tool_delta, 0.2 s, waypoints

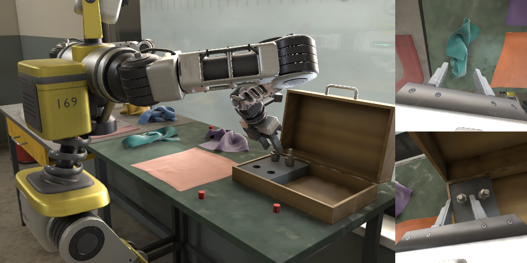R 218 361 1063, 46 82 35, 61 0 -79, 40. L -185 296 1388, 0 100 0, 49 0 -87, 60. Base. Camera 1207, 0 28 96, 100 1 0

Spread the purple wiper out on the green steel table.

R512482471500500500505 L526523502501500530500 B500500500
